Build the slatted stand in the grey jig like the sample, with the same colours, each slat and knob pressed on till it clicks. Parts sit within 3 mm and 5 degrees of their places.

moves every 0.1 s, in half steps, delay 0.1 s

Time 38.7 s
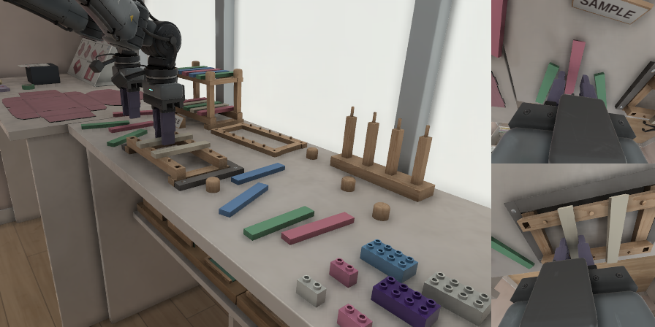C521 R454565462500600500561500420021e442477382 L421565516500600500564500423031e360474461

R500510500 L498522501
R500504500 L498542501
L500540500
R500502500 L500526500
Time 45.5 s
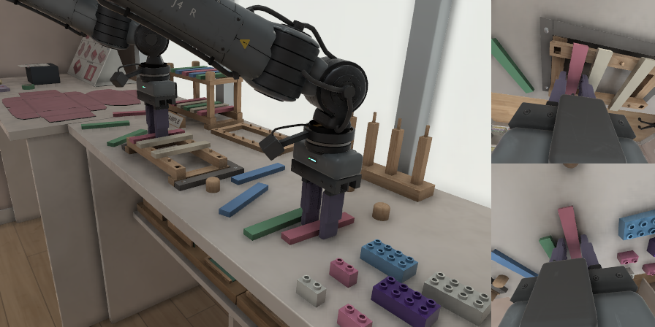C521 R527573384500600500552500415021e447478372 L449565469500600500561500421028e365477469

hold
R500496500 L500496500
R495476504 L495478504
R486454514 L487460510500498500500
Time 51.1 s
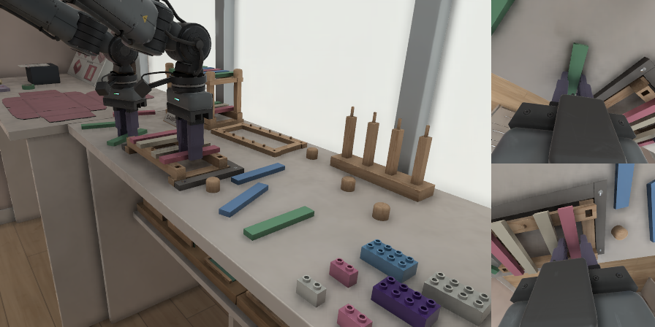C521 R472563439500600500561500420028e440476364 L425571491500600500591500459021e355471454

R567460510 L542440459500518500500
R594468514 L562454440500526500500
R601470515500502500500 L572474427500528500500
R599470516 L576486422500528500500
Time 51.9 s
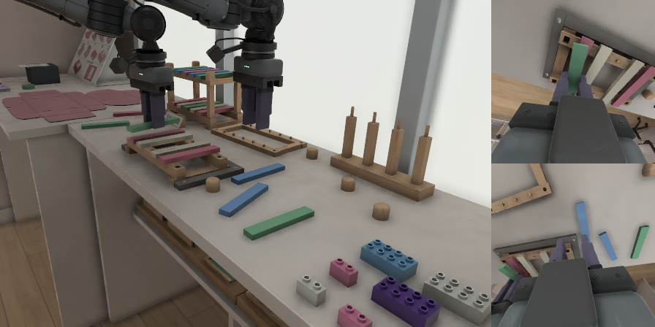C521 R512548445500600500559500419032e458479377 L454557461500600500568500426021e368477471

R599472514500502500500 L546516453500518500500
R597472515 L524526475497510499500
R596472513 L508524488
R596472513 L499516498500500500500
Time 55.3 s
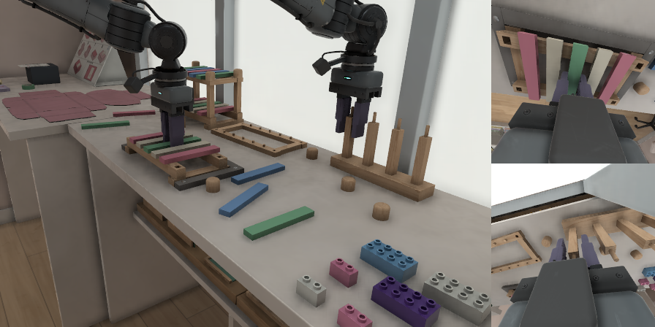C521 R554556451500600500558500418032e485471402 L460565454500600500561500421021e377479468

hold
hold
R500500500500500500468 L500502500500500500510
L500502500500500500507
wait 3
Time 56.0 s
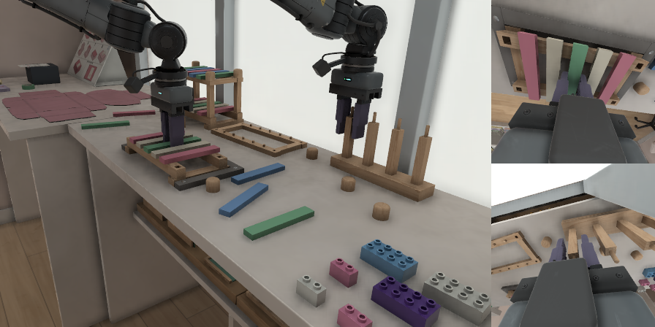C521 R554556451500600500558500418027e485471402 L460565454500600500561500421028e377479468

hold
hold
hold
R500484500 L500488500
R500456500 L498464501
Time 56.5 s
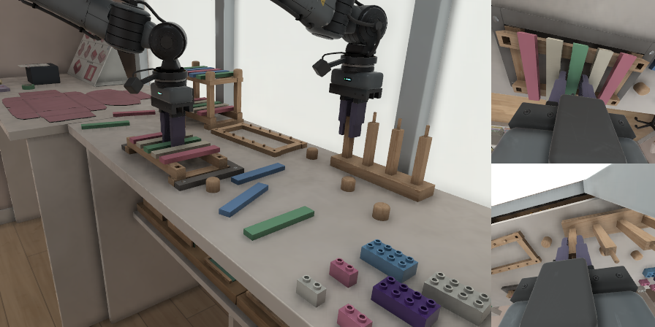C521 R554555451500600500558500418015e484471402 L460565454500600500561500421028e377479468

R487442501 L494456522500504500500
R461442505 L485466558500506500500
R429458512 L476482585500508500510
R405482515501498502500 L472496596500510500500
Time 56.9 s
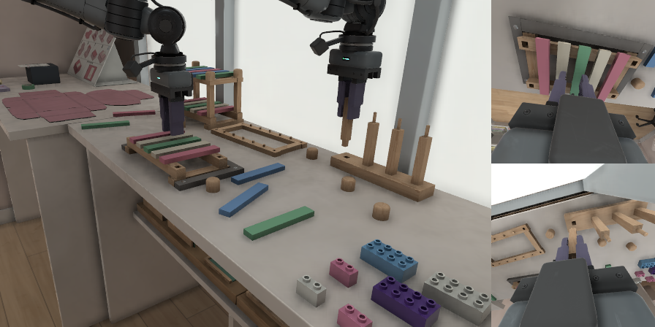C521 R548543452501600500558500418015e478475396 L458557463500600500558500419028e371478471

R393498513 L473504597500512500500
R389502515 L475504597500512500500
R390502517 L475502597500510500500
R390500517 L475504597502510499500
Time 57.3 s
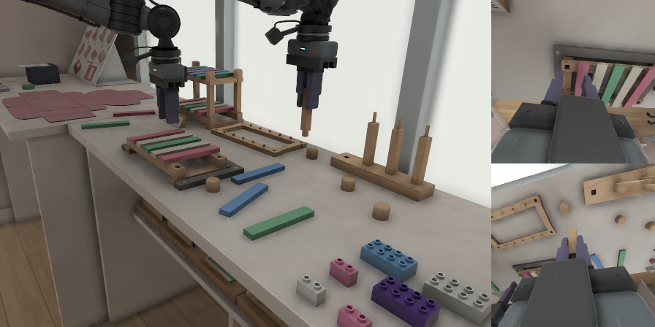C521 R522542456500600500559500419015e467478387 L451558487500600499550499414038e367477468

R389500515500498500500 L475504597502510499500
R391502514 L473504597501510502500
R392502516 L475504597501510502500
R392500516 L475502597500510500500
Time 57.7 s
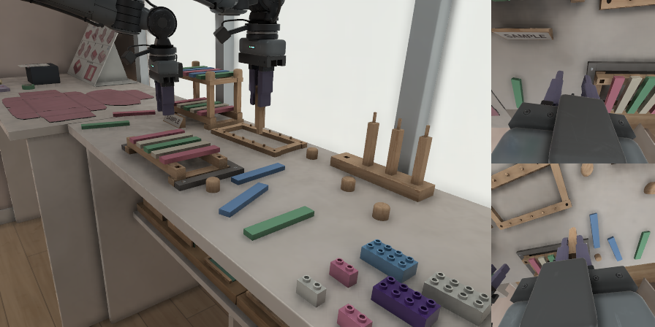C521 R501542459501600500559500419015e461479380 L446558506500600500544500410038e370477467

R392500516 L477502587500510500500
R392500516 L484502567500508500500
R394500515501498502500 L490504543
R391498514 L494508517
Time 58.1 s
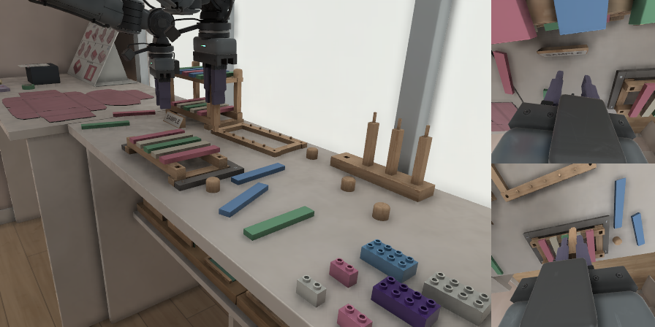C521 R474542463500600500560500420015e460479377 L442559524500600499538499408038e374478470

R391498514e493500520 L499508503
R392500516e490498528
R393500518
R392500516498498501500
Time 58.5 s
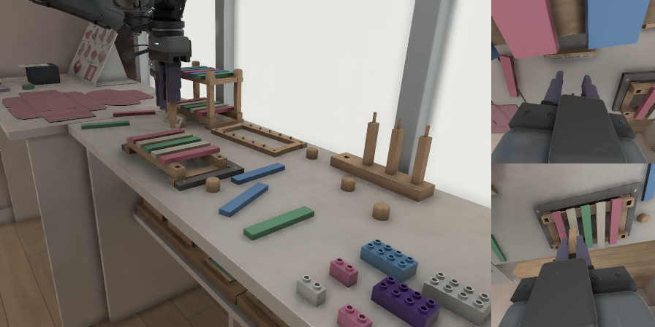C521 R452542466500600500560500420015e458479382 L442560524500600500538500408038e375478471

R408508514
R437522509
R467528503
R489524500
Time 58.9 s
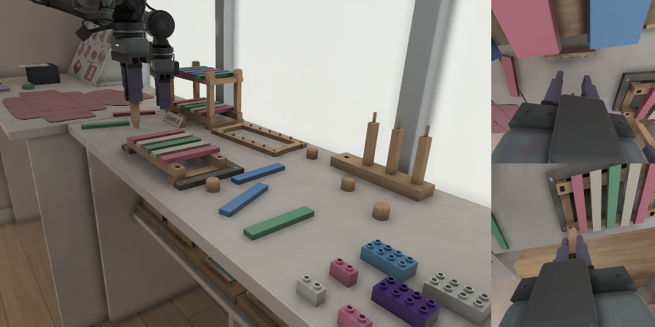C521 R434546468500600499561500420015e451478386 L442560524500600500538500408038e375478471

R498516501
R503508501
R500502500
hold
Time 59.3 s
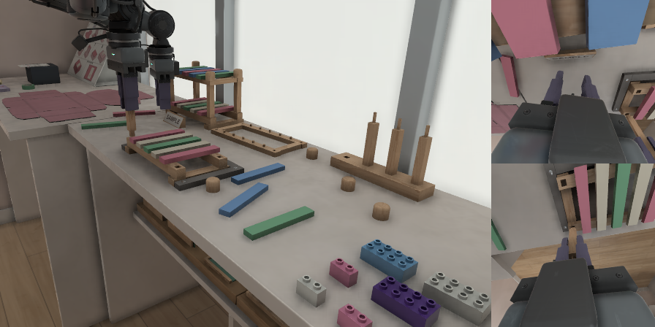C521 R434548468500600500561500420015e449478386 L442560524500600500538500408038e375478471

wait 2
R500502500
R502506499
R500508500
R501508502
R500508500
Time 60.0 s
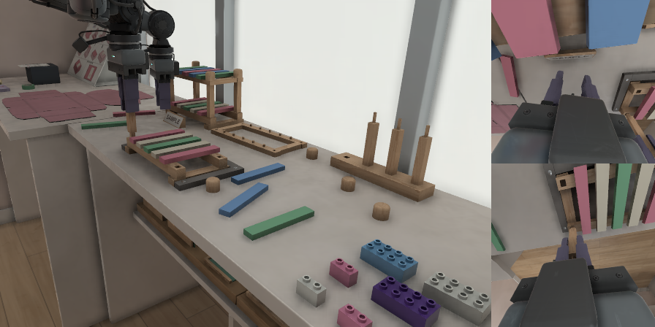C521 R434550468500600500561500420015e447478386 L442560524500600500538500408038e375478471

R502510499
R500510500
R500510500
R500510500
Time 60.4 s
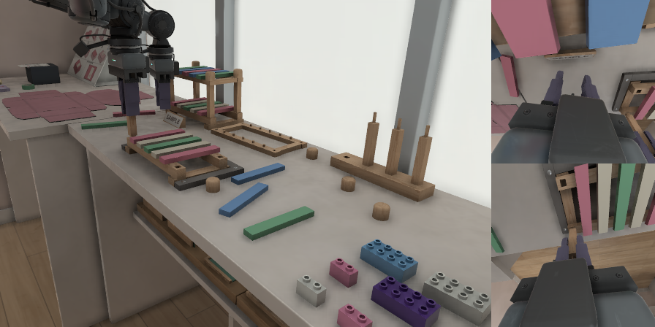C521 R434552468500600500561500420015e446477386 L442560524500600500538500408038e375478471

R500512500
R500510500
hold
hold
R500504500
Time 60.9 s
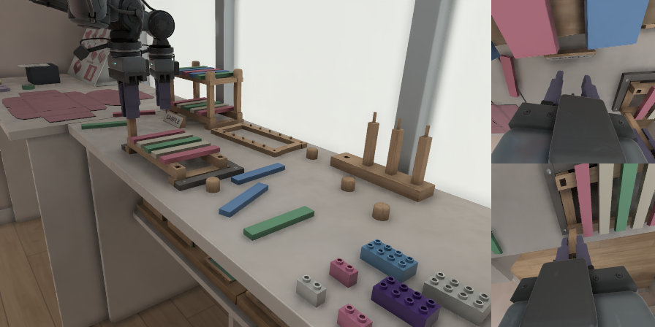C521 R434553468500600499561500420015e445477386 L442560524500600500538500408038e375478471

R500504500502500499511
R500502500
hold
hold
hold
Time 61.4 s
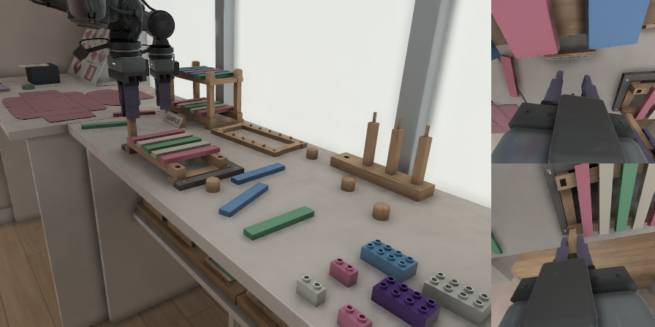C521 R434553468500600500561500420026e445477386 L442560524500600500538500408038e375478471

hold
R500496500
R502474499
R503448501
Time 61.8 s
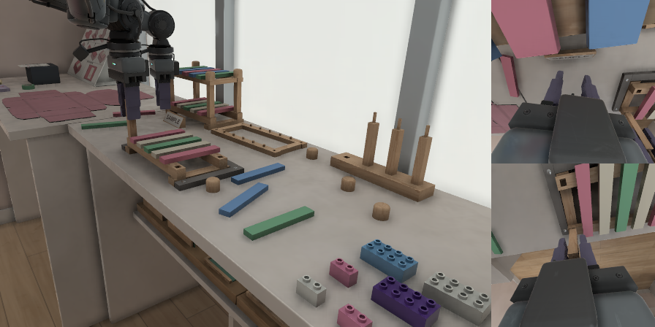C521 R434552468500600500560500420026e447478386 L442560524500600500538500408038e375478470

R503422501
R506408500
R531418492
R563440485498500501506
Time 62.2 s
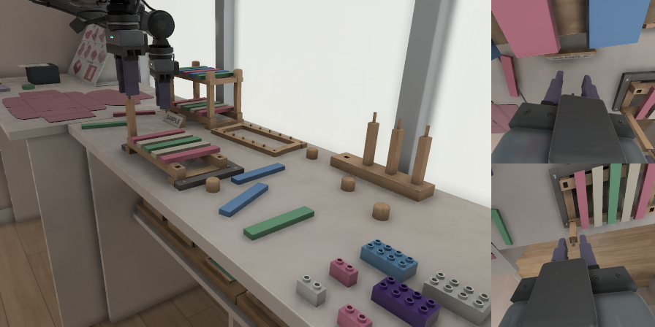C521 R436535468500600501561500420026e464478388 L442560524500600500538500408038e375478470

R587472480
R597498478
R600508476
R603508477
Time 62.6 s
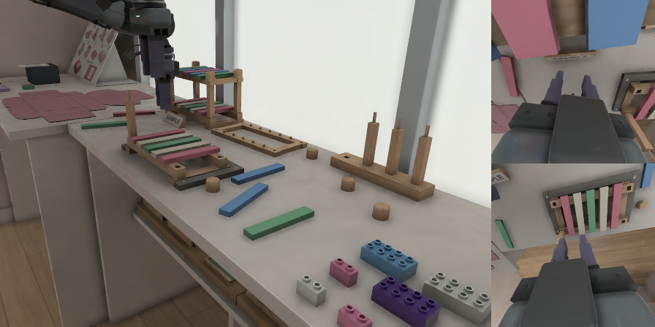C521 R455530464500600500561500420032e472478381 L442560524500600500538500408038e375478470

R603508477500502500500
R601508478
R601508478
R603508477
